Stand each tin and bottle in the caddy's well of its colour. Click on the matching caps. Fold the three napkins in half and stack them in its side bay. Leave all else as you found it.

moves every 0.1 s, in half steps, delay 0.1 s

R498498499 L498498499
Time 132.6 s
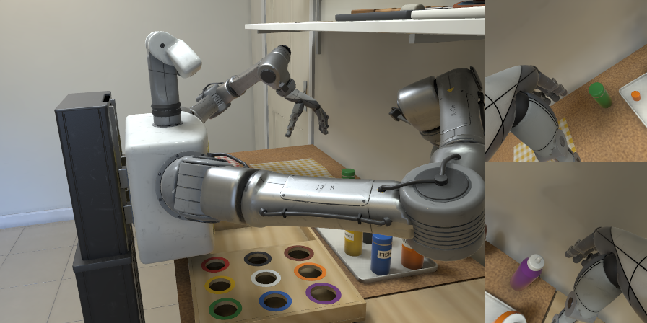C519 R612593466500600500597500526104t509490633i525612635m507613635r489613631e564564377 L548588578500600500404500474104t509510633i525388635m507387635r489387631e468569631

B498503500
B491510500
B483520500
B475530500
B468539501
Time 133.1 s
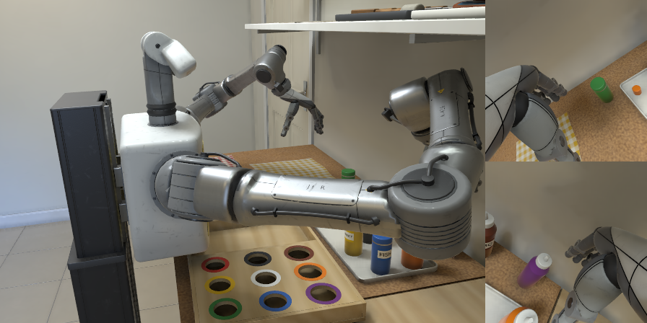C519 R606594469499600500597500526104t509490633i525612635m507613635r489613631e560564380 L542588582499600500404500474104t509510633i525388635m507387635r489387631e464569634

B462545501
B459548501
B458549500
B459548501
B463545501
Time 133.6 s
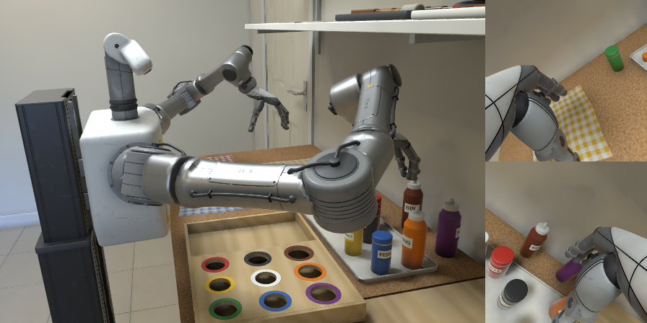C519 R579593488500600500596500526104t509490633i525612635m507613635r489613631e535564398 L515588601500600500404500473104t509510633i525388635m507387635r489387631e439569652

B467539501
B474531500
B481522500
B490512500
hold
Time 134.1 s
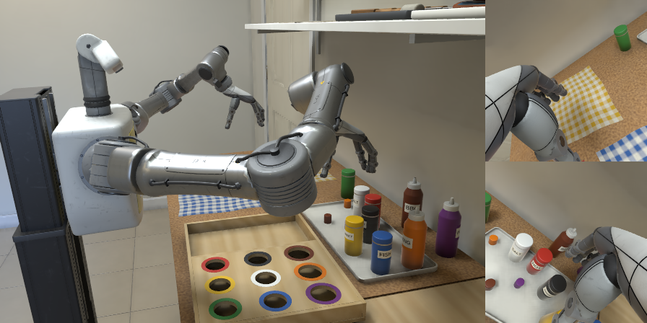C519 R561593501500600500596500527104t509490633i525612635m507613635r489613631e515564412 L497588614500600500404500473104t509510633i525388635m506387635r489387631e419570665

hold
hold
hold
R494496500
L498496499
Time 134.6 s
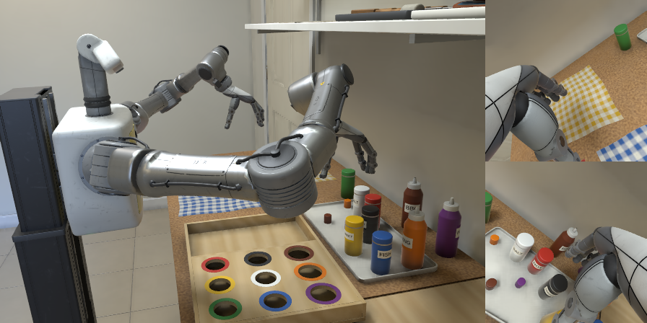C519 R561593501500600500596500527104t509490633i525612635m507613635r489613631e514564413 L497588614500600500404500473104t509510633i525388635m506387635r489387631e417569666

L499494498
Re503498503 L499488498e504492499
L498482499e504484499
R498498499e500488500 L498476499e504480501
Re499488498 L498474499e504476499
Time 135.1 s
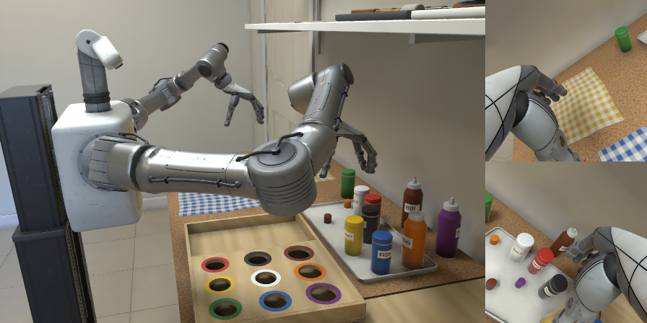C519 R561593501500600500596500527104t509490633i525612635m507613635r489613631e514563412 L497585614500600500404500473104t509510633i525388635m507387635r489387631e417567666

Re499486498 L499466498e504470501
R498502499e500484500 L498464499e502468501
Re499480498 L498460499e504462499
Re499482498 L498458499e504462499
Re500484500 L498456499e508464498
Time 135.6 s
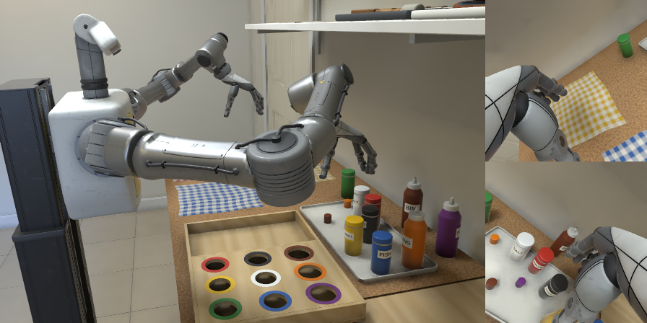C519 R561594501500600500596500527104t509490633i525612635m507613635r489613631e514558411 L497576614500600500404500473104t509510633i525388635m506387635r489387631e417559666

Re500484500 L498454499e508462498
Re500480500 L498454499e506460498
R498498499e500482500 L498456499e506462498
Re500484500 L498458499e506464498
Re500486500 L499462498e504468501
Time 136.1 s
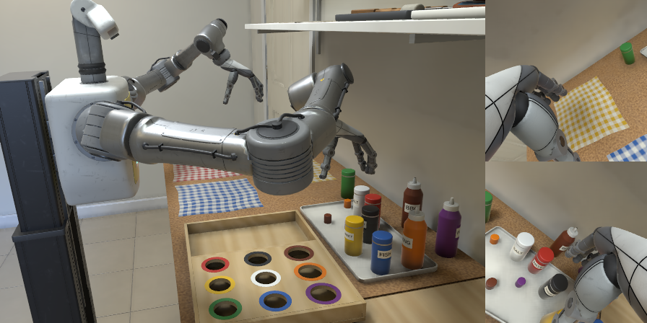C519 R561594501500600500596500527104t509490633i525612635m507613635r489613631e513553410 L497565614500600500404500473104t509510633i525388635m507387635r489387631e418548666

Re500482500 L499462498e502464501
Re500480500 L498462499e502464501
Re501482502 L496464499e502464501
R498498499e499482502 L498468499e502468499
Re501486502 L498472499e504472501
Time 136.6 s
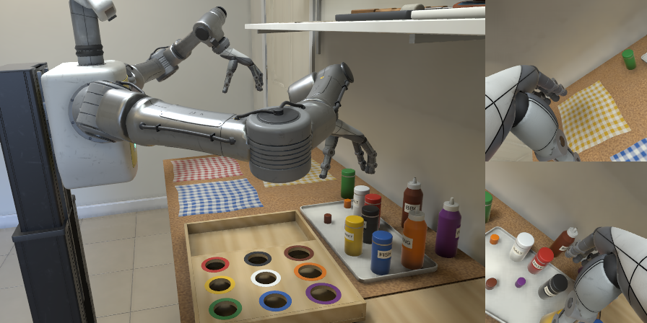C519 R561594501500600500596500527104t509490633i525612635m507613635r489613631e513548410 L497555614500600500404500473104t509510633i525388635m507387635r489387631e418538666

Re501490502 L498476499e504480499
Re501494502 L498482499e504486499
R499494498 L499484498e508488498
R498496499
hold
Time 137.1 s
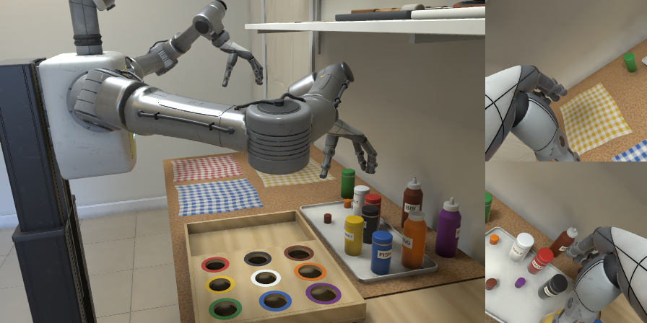C519 R561593501500600500596500527104t509490633i525612635m507613635r489613631e512544410 L497550614500600500404500473104t509510633i525388635m507387635r489387631e417532666

hold
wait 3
Rr500496501
Rr499475498
Ri501500500r499439478
Rr500438450
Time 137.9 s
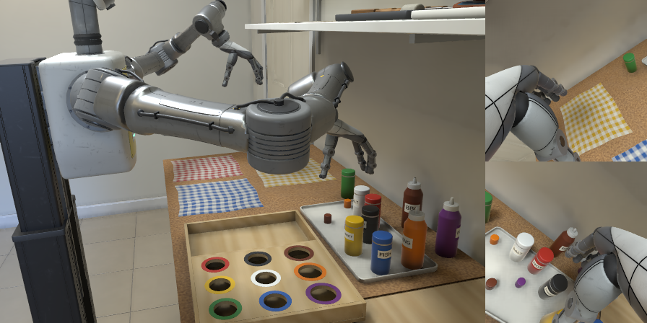C519 R561593501500600500596500527104t509490633i525612635m507613635r488604632e512544410 L497550614500600500404500473104t509510633i525388635m506387635r489387631e417532666

Rr502463445
Rr502490464
hold
Rr500500496
R499498502t500501500m500499500
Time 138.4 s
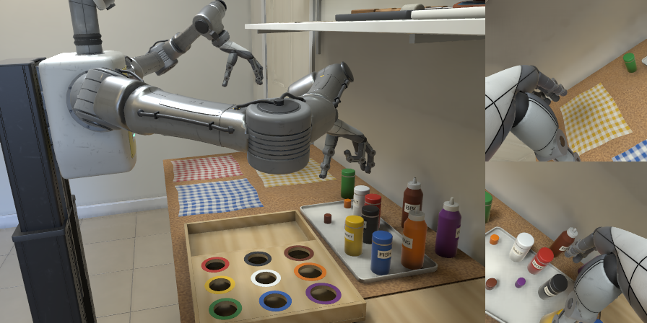C519 R561593501500600500596500527104t509490633i526612635m507613635r489543573e512544410 L497550614500600500404500473104t509510633i525388635m507387635r489387631e417532666

R501500510
R505502524500498500500t500502501i500498501m500498500
R510504541500496500500
R516506560500496500500t501504500i500497500m500498500
R520508575500494500500i500498500m500497500
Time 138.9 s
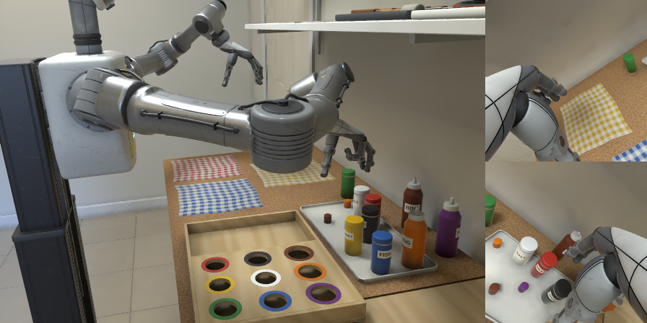C519 R563594506499600500596501528103t509491633i526610636m507611635r489543571e515545414 L497550614500600500404500473104t509510633i525388635m506387635r489387631e417532666

R522510587501494498500m500495500
R523510591501494498500m500495500
R523510593501494498500t500503501i500501498m500495500
R523510593501492498500t501505499i500498498m500496500e520520594
R523512591501492498500t499502500i500503499m500496500r500500499
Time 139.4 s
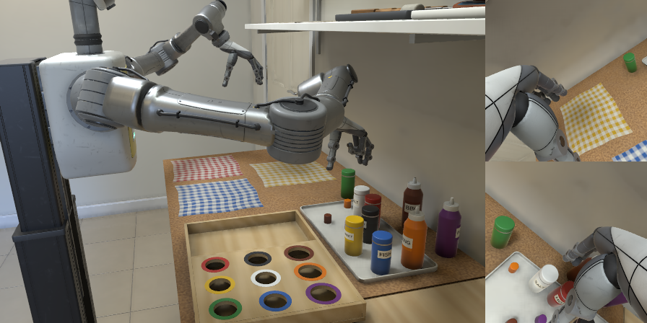C519 R569597529499600500594501533092t510497635i525604637m506605635r489543571e522548435 L497550614500600500404500473104t509510633i525388635m507387635r489387631e417532666

R525512591501494498500t500498499i500504499m500499500r501500500
R525512593501494498500t500500499i500499499m500497500
R525510593501494498500t500503499i500493499m500495500r500500501
R522512589501492498500t501506500i500491500
R522518581501492498500t501507500i500495500m500495500
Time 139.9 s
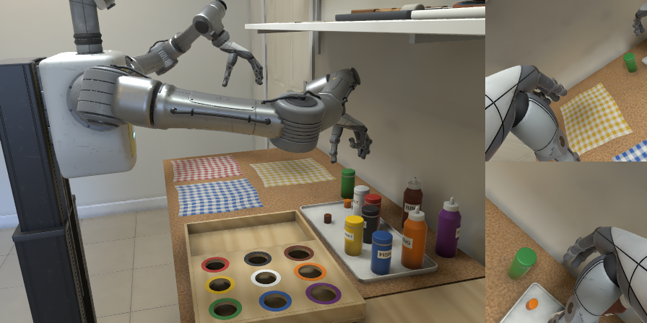C519 R576601554499600499592501539085t510499633i525602635m506599635r490543571e525551460 L497551614500600500404500473104t509510633i525388635m507387635r489387631e417532666

R520526569t501507500i500494500m500495500
R516534554t501506500i500495500
R511538536t500508501m500496500r500500499
R508530521t500501500i500499500m501500500
R504520507t500500501i500499500m501500500
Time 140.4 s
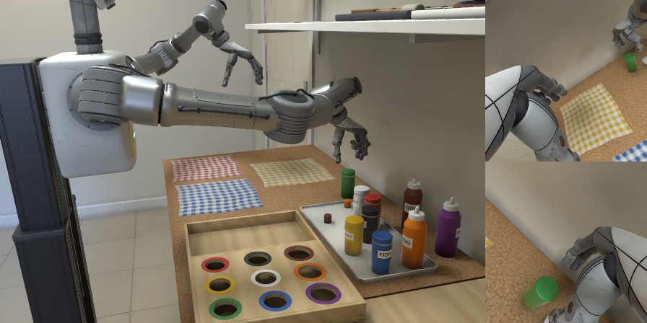C519 R581609571499600499591501542067t512510634i525593635m506592635r489543572e522552480 L497551614500600500404500473104t509510633i525388635m506387635r489387631e417532666

R500510500t500499500
Rm500499500r500500501
R499498498502498499500
hold
hold
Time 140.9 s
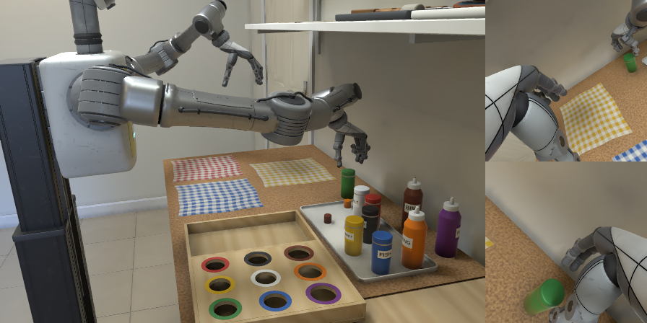C519 R582612573500600500590500543066t512510634i525592635m507592635r489543572e521554482 L497550614500600500404500473104t509510633i525388635m506387635r489387631e417532666

R497504497t500501500
R497514497i500498500m500498500
R497528497t500503500r500500499e493524511
R497536497t500509499i500495500m500495499r500500498
R497540497t500502500i500498500m500498500r500500499
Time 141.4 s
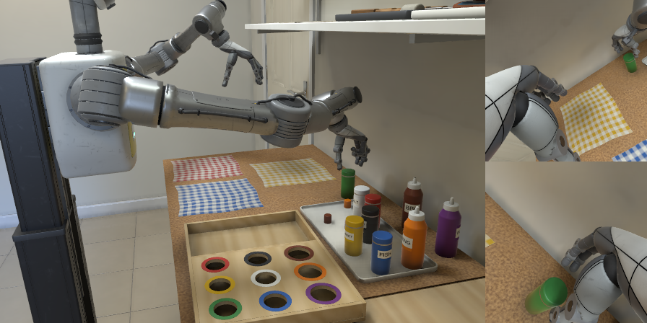C519 R582615573500600500590500543063t512511634i525591635m507590635r489543572e521556482 L497550614500600500404500473104t509510633i525388635m506387635r489387631e417532666

R498538494t500505500i500497500m500497500
R496530495t500498500i500499500m500500501r500500501
R497518497
Rm500501500
hold
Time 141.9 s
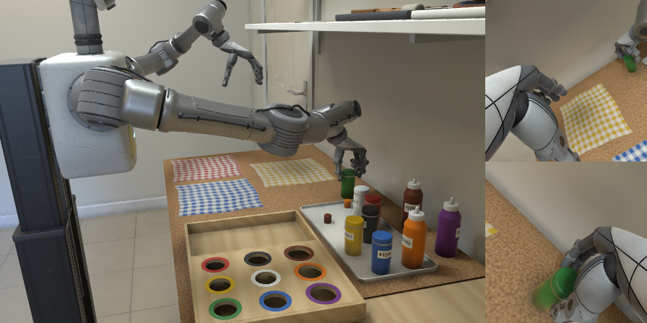C519 R582624572500600500590500543056t513515634i525587635m507587636r489543571e519561483 L497550614500600500404500473104t509510633i525388635m506387635r489387631e418532666

R497498497
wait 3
R497496497
R496496495
R496496495
hold
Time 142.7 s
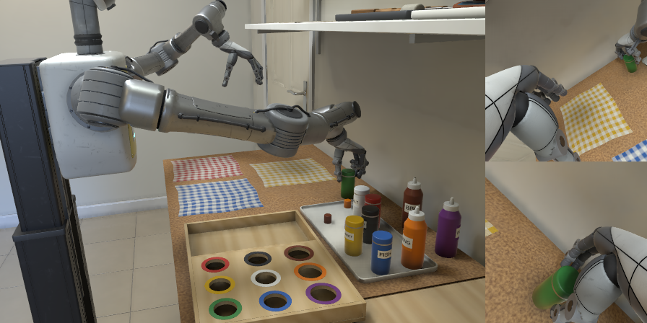C519 R581624572500600500590500543057t513514634i525587635m507588635r489544571e520561483 L497551614500600500404500473104t509510633i525388635m506387635r489387631e418532666

hold
Rt500502500i500499500m500499500
Rt501505500i500495500m500495500
hold
Rt501504500i500495500m500495500
Rt501504500i500495500m500495500
Ri500495500m500495500
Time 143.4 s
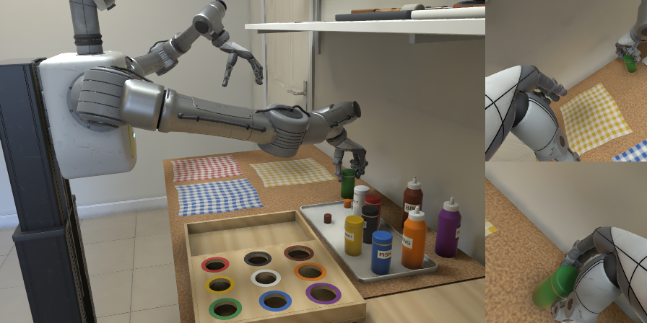C519 R581624572500600500590500543047t513519634i525582635m507583635r489544571e520561483 L497550614500600500404500473104t509510633i525388635m507387635r489387631e418532666

Rt500503500i500495500m500495500
Rt500503500i500498500m500495500
Rt500499500i500501500m500495500
Rt500503500i500498500m500499500
Rt501512498i500493499m500495498r500500498
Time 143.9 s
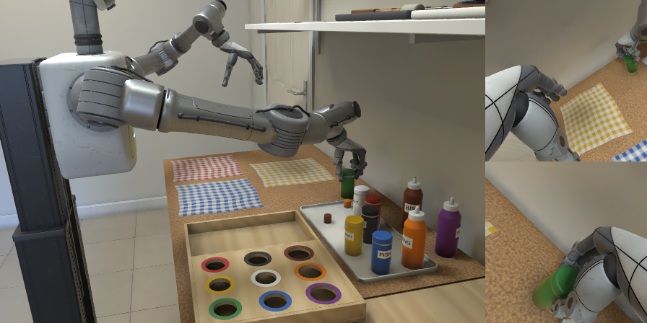C519 R581624572500600500590500543040t514521634i525578636m507577636r489543571e520561483 L497550614500600500404500473104t509510633i525388635m507387635r489387631e418532666

Rt502521496i499489498m499492497r500500497
Rt501516497i499492498m499493497r500500497
Rt501516497i499490498m500492498r500500497
Rt501516497r500500497
Rt501517496m500492498r500500497
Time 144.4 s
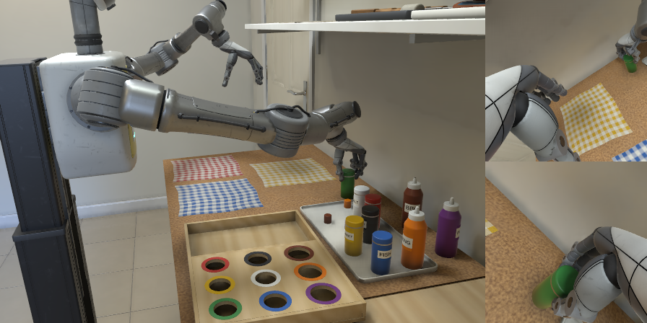C519 R581624572500600500590500543037t514523634i526577635m506575635r489544568e520561483 L497550614500600500404500473104t509510633i525388635m507387635r489387631e418532666

Rt501518496r500501497
R498496499t501519496i498490498r500501497
R497488497t501519496i498489498m500491497r500501497
R497474497t501519495r500501497
R490456495t501520495
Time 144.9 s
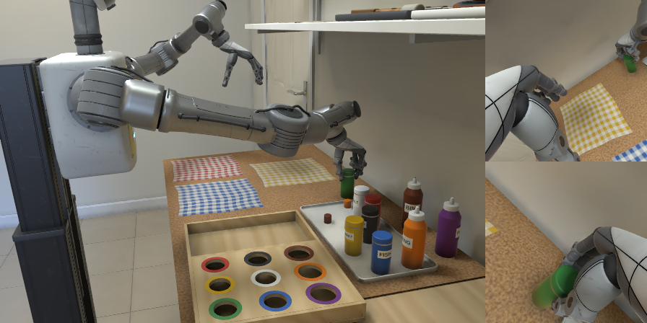C519 R581624572500600500590500543036t514523634i526577636m507575635r489545563e520561482 L497551614500600500404500473104t509510633i525388635m507387635r489387631e418532666

R483440492t501520495r500501499
R474436489t501522495i499487497m500490497r500501499
R471440486t501523494
R473454487t501523494e506488486
R481468491t501523494
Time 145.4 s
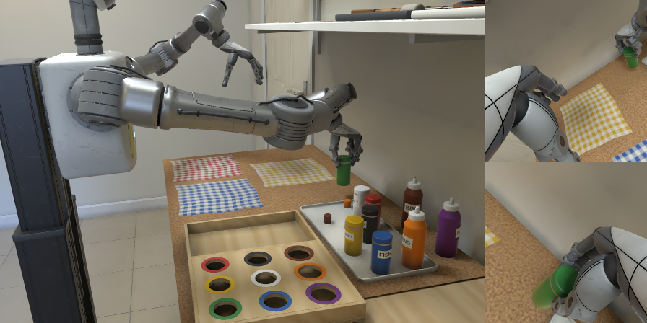C519 R577611570501600500590499543036t514524634i526577636m507575635r489546560e523554476 L497550614500600500404500473104t509510633i525388635m506387635r489387631e417532666

R488484493t501523494
Rt501522494
Rt501522494
Rt502522494
Rt502522494 B499500500
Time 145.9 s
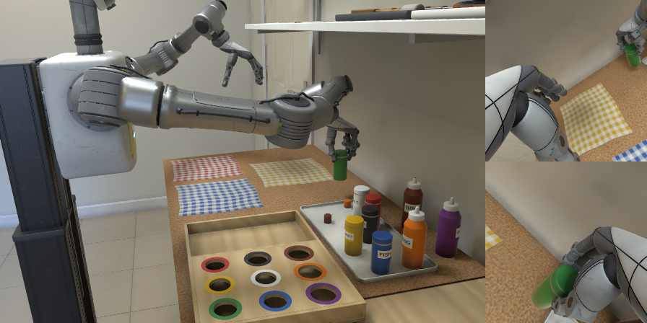C519 R574607569500600500590500543036t514524634i526577636m507575635r489546560e523554474 L497551614500600500404500473104t509510633i525388635m507387635r489387631e417532666

Rt502522494 B492500500
Rt502522494 B477500500
Rt502522494 B462500500
Rt502522494 B452500500
Rt502522494 B450500500
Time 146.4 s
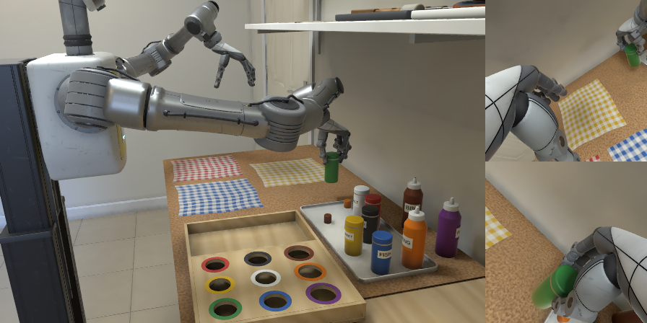C519 R564607567500600500590500543036t514524634i526577636m507575635r489546560e515553472 L487551611499600500404499473104t509510633i525388635m507387635r489387631e409532664

R499498498500502500500t502522494 B455500500
R508506500t502522495 B468500500
Rt502522495
Rt502522494
Rt502523494
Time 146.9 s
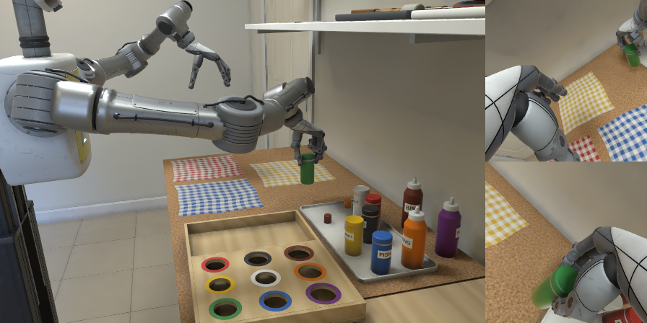C519 R547606562500600500591500542036t514524634i526577636m507575635r489546560e496554468 L470550606500600500404500473104t509510633i525388635m507387635r489387631e391532659

Rt502522494
Rt502522494
Rt502522494
Rt502522494
Rt502522494i497486496
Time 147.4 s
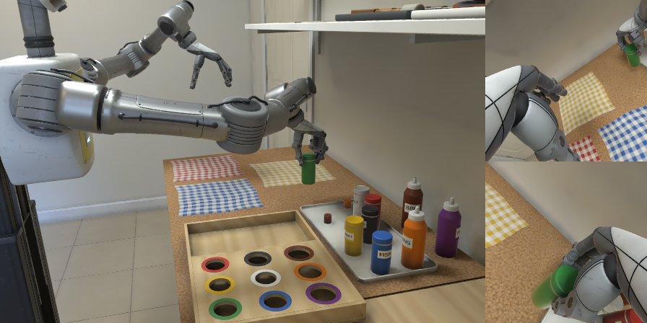C519 R547606562500600500591500542036t514524634i526577636m507575635r489546560e497553467 L470550606500600500404500473104t509510633i525388635m506387635r489387631e391532659

Rt502522494
Rt502522495
Rt502523495i498487497
R493496492t502523495
R490496482t502523495
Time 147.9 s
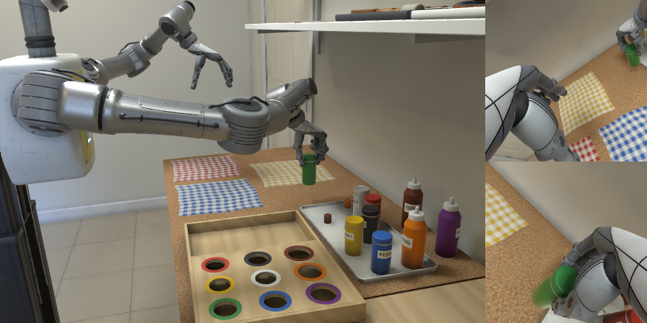C519 R548607562500600500591500542036t514523634i525576636m507575635r489546560e497553467 L471550607500600500404500473104t509510633i525388635m506387635r489387631e391532659

R484498467t502523494i499487497
R475496451t502523494
R466496435500502500500t502523494
R460494420t502523494
R453494412t502523494
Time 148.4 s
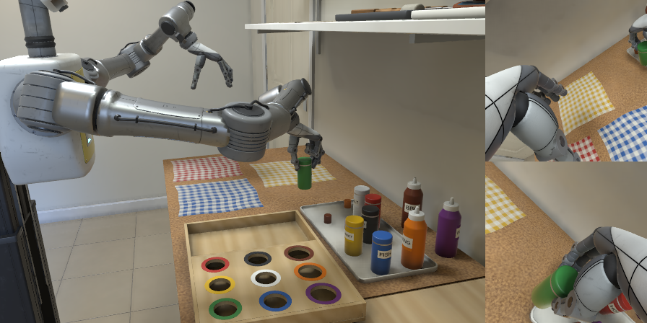C519 R542606551501600500591499541036t514523634i526576636m507575635r489546560e498554456 L471551607500600500404500473104t509510633i525388635m506387635r489387631e391532659

R452496410499502502500t502523494
R454496409t502523494e489506414
R454496407499502502500t502523494
R454496407t502523494
R456496407t502523494
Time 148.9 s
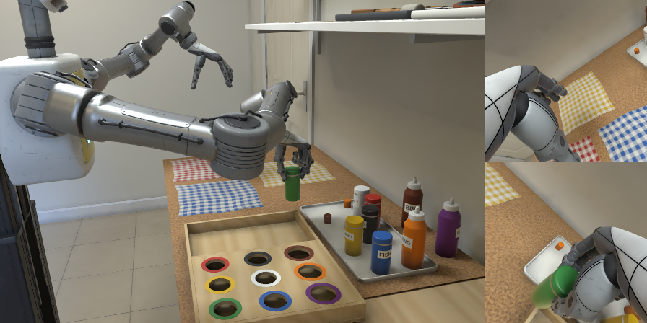C519 R530606527501600500592499540036t514523634i526576636m507575635r489546560e496554432 L471551607500600500404500473104t509510633i525388635m506387635r489387631e391532659

R455498405499502502500t502523494
R455498405501504502500t502523494
R458498406501504502500t502523494
R460498406499504502500t502523494
R460498406499504502500t502523494
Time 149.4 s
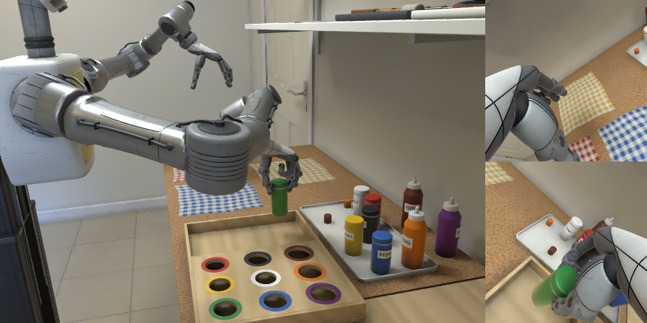C519 R519605503501600501593499538036t514523634i526576636m507575635r489546560e488551408 L471550606500600500404500473104t509510633i525388635m507387635r489387631e391532659

R460498406499504502500t502523494
R459498404499506502500t502523494
R461498403t502523494
R461498405500504500500t502523494
R461500405500504500500t502523494
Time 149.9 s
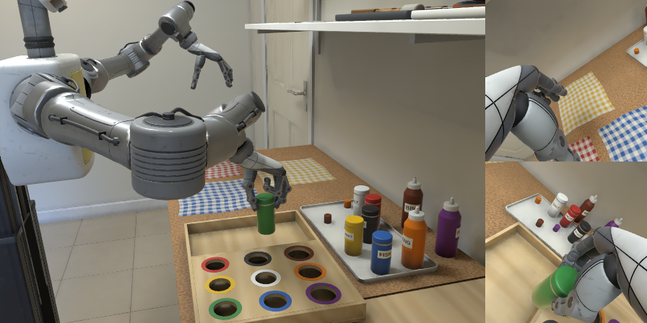C519 R509605478501600501594499534036t514523634i526576636m507575635r489546560e473543385 L471550606500600500404500473104t509510633i525388635m506387635r489387631e391532659

R461500405498504501500t502523494
R462498407499504502500t502523494
R460498408501504502500t502523494
R460498408500504500500t502523494
R460498406498506501500t502523494
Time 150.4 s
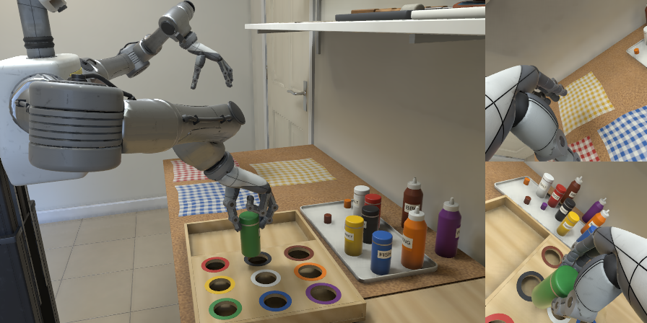C519 R499606454501600501595499531036t514523634i526576636m507575635r489546560e451528368 L471550606500600500404500473104t509510633i525388635m507387635r489387631e391532659

R462498407t502523494
R462500407501504502500t502523494
R463502411501504502500t502523494
R467506418500504500500t502523494
R473514431t502523494
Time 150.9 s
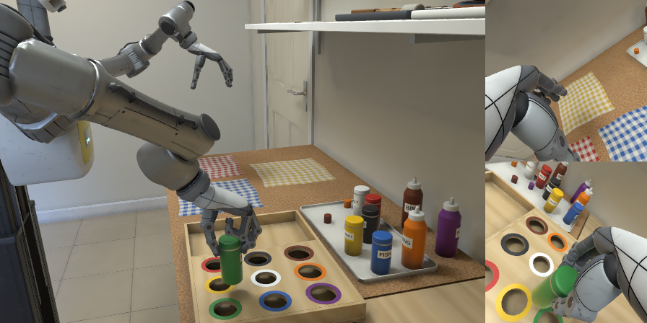C519 R490606429500600500596500527036t514523634i526576636m507575635r489546560e429505364 L471550606500600500404500473104t509510633i525388635m507387635r489387631e391532659

R482518447t502523494
R490516465t502523494
R494510481499502502500t502523494
Rt502523494
Rt502523494
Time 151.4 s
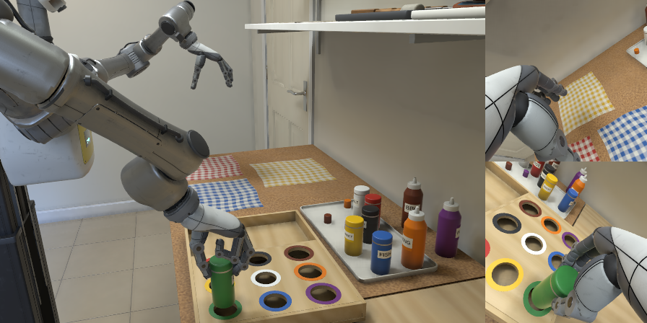C519 R487610419500600500597500526036t514523634i526576636m507575635r489546560e423498365 L471550606500600500404500473104t509510633i525388635m506387635r489387631e392532659

Rt502523494
Rt502523494
Rt502523494
Rt502523494
R499498502499500498500t502523494
Rt502523494
Rt502523494
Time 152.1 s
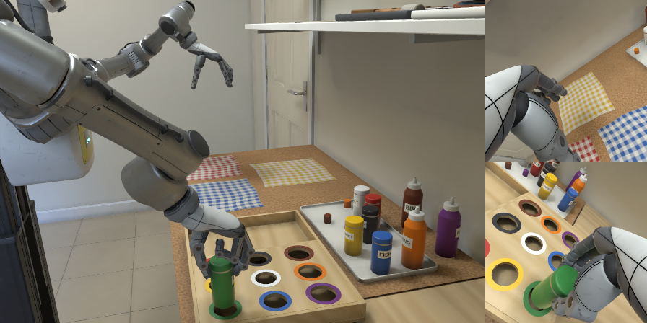C519 R487610419500600500597500526036t514523634i526576636m507575635r489546560e423499365 L471550606500600500404500473104t509510633i525388635m506387635r489387631e392532659

Rt502523494
Rt502523494
R498500501t502523494
R498502501t502523494
R500506500501500502500t502523494
R500508500t502523494
R500510500t502523494
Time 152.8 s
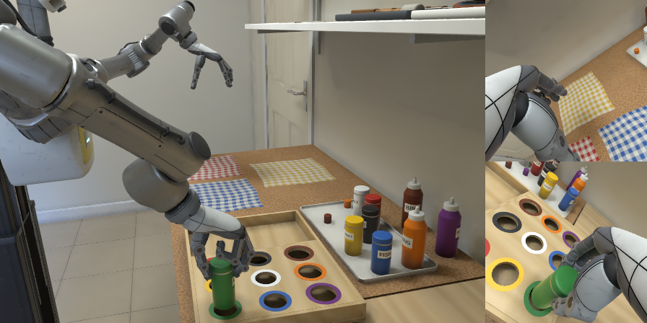C519 R487611419499600500597501526036t514523634i526576636m507575635r489546560e424500365 L471550606500600500404500473104t509510633i525388635m506387635r489387631e392532659

R500508500t502523494i497487497
R498506501t503523494
R498506501t503523494
R498506501t502523494
R498504499t502523494
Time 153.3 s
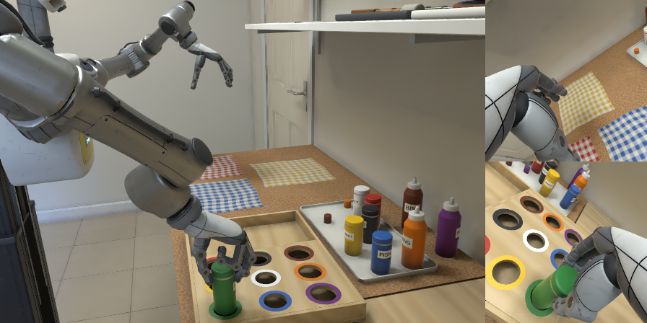C519 R487614419499600500597501526036t514523634i525577636m507575635r489546560e425502364 L471550606500600500404500473104t509510633i525388635m506387635r489387631e392532659

R498504499t502523494
R498504501t502523494
R498506501t502523494
R496508501t502523494
R496508501t502523494
